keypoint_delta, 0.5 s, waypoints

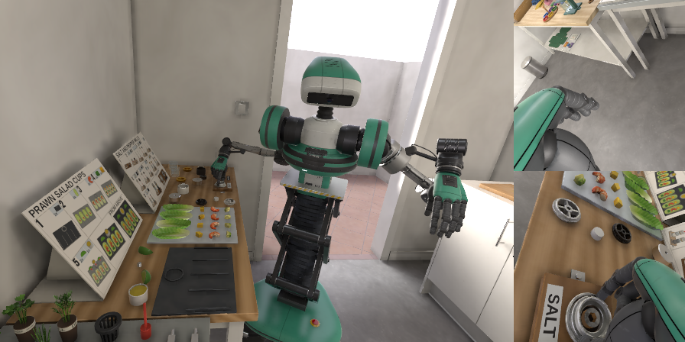R -146 571 1396, 0 100 -1, -26 -1 -97, 30, tips 15 16 124, 14 76 126, 7 45 63, -10 42 56, -22 42 51. L 520 333 664, 0 100 0, 38 0 93, 96, tips 15 12 123, 21 -106 124, 4 -106 125, -13 -107 122, -28 -104 102. Base. Camera 1397, 3 33 94, 100 -10 0

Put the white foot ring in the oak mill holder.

R497492501501500507497500494t500495500i500505500m500500500r499500500l501499501 L500500500 B500500500
